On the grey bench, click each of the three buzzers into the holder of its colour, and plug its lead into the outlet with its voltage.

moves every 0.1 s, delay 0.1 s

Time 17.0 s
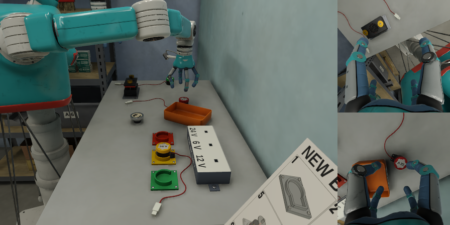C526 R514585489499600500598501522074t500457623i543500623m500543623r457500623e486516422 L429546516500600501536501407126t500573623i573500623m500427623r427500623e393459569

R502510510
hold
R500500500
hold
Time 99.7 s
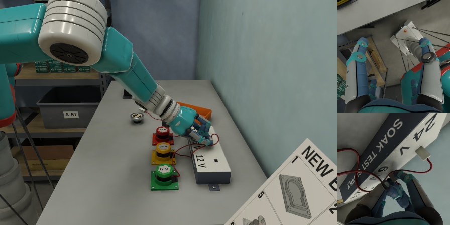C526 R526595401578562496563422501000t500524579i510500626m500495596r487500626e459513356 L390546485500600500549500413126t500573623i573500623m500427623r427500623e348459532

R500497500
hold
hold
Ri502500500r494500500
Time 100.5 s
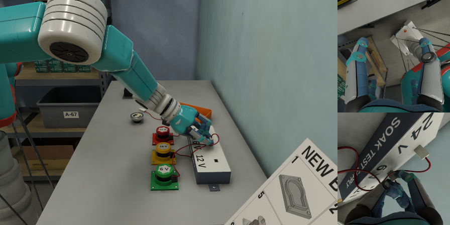C526 R526595401578563496563422501000t500523579i513500626m500495596r483500626e459512355 L390546485500600500549500413126t500573623i573500623m500427623r427500623e348459532

Rt500500505i500500498r503500497
Rt500500506r504500498
hold
hold
R492489500e497491496
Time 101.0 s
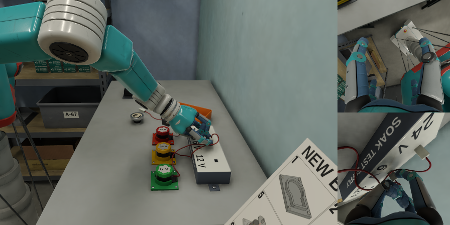C526 R526595401578563496563422501000t500524580i514500624m500495596r484500623e459512355 L390546485500600500549500413126t500573623i573500623m500427623r427500623e348459532

R485478502501500501500t500499504e495485494
R480473510503501504500e494481495
R477475521506502509500e495481500
R477483531511504517500e498485507
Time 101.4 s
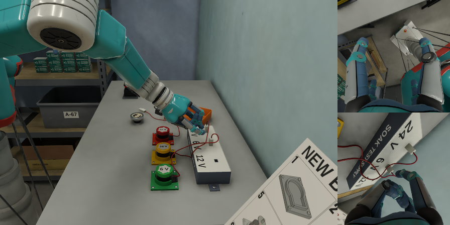C526 R519586404575566498566425498000t500523579i514500624m500495596r484500623e457507353 L390546485500600500549501413126t500573623i573500623m500427623r427500623e348459532

R477492539516506525500t500500505e501489513
R476496544517508528500
R476497545517509529500t500500506
R477498544516509530500
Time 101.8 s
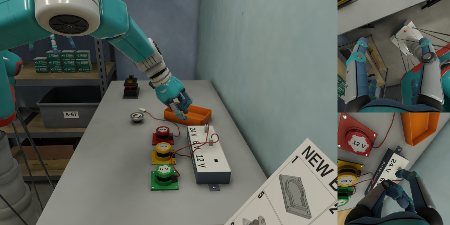C526 R509584422547588509587456476000t500524579i514500624m500495596r484500623e457501358 L390546485500600500549500413126t500573623i573500623m500427623r427500623e348459532

R477499543514509531500
R475499544513510532500
R475499544512510532500t500499504
R476499543510510532500
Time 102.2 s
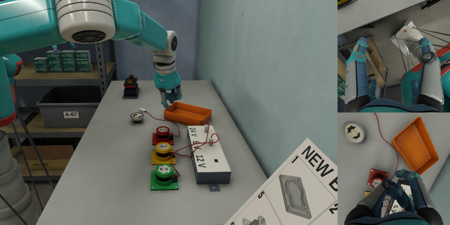C526 R498584442505597525591506458000t500524580i514500624m500495596r484500623e460507368 L390546485500600500549501413126t500573623i573500623m500427623r427500623e348459532

R476500543509509532500
R476502544507509532500
R478507541506508530500
R482518533504506523500t500500505
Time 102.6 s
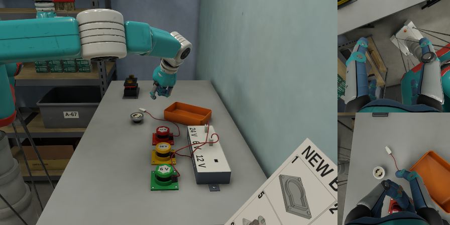C526 R487585461465586538570551450000t500523579i514500624m500495596r484500623e463520383 L390546485500600500549501413126t500573623i573500623m500427623r427500623e348459532

R488527522502504514500t500500506
R494525512501502507500
R497519505
R499509501
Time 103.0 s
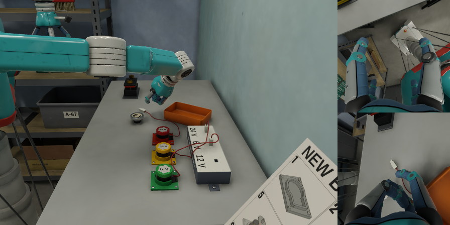C526 R482594470451576542556565449000t500524580i514500624m500495596r484500623e460534397 L390546485500600500549501413126t500573623i573500623m500427623r427500623e348459532

Rt500499504
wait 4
Rt500500505
Rt500500506
hold
hold
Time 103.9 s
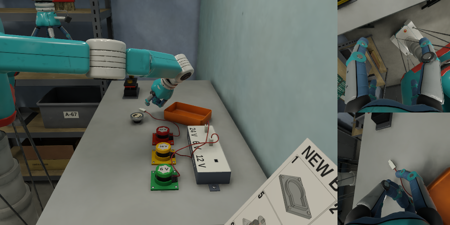C526 R482597470451576543556565449000t500524579i514500624m500495596r484500623e460536398 L390546485500600500549501413126t500573623i573500623m500427623r427500623e348459532

R493505505499500500500
R486512510498501501500t500499504
R482518514498501502500
R483519515498501502500
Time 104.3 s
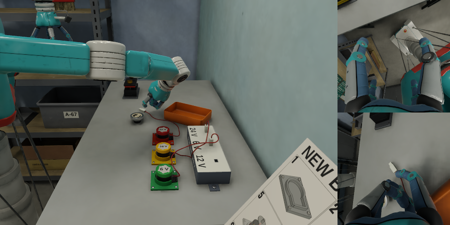C526 R479601473451577542555564447000t500524579i514500624m500495596r484500623e459537399 L390546485500600500549500413126t500573623i573500623m500427623r427500623e348459532

R487519510
R494515504
R498508500t500500505
Rt500500506i501500500
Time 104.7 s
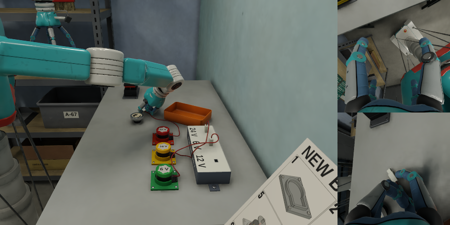C526 R474608477450576541554565446000t500523579i513500623m500495596r484500623e456542404 L390546485500600500549501413126t500573623i573500623m500427623r427500623e348459532

Ri503500501
Ri505500501
Ri502500501r506500500
Rt500499504i494500500
